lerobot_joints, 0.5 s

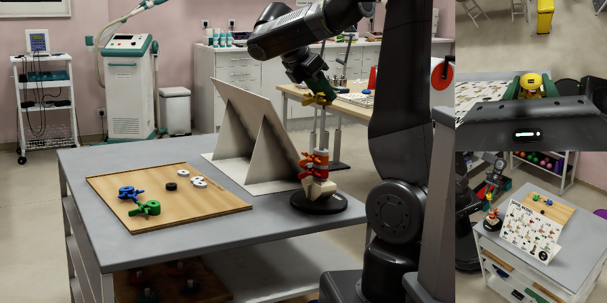R joints -36 14 95 -38 85 114, 460 54 294, 22 -60 -77, -94 -34 0, 46. Torso joints 460. Base. Camera -787 415 528, 95 -9 -29, -10 -100 0
{"j1.pos": -35.6, "j2.pos": 14.1, "j3.pos": 94.6, "j4.pos": -38.5, "j5.pos": 85.3, "j6.pos": 113.8, "grip.pos": 42, "t1.pos": 459.7, "forward.pos": 0.0, "left.pos": 0.0, "turn_left.pos": 0.0}

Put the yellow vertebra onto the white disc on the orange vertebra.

{"j1.pos": -35.6, "j2.pos": 14.5, "j3.pos": 95.8, "j4.pos": -38.5, "j5.pos": 84.0, "j6.pos": 114.9, "grip.pos": 33, "t1.pos": 459.7, "forward.pos": 0.0, "left.pos": 0.0, "turn_left.pos": 0.0}
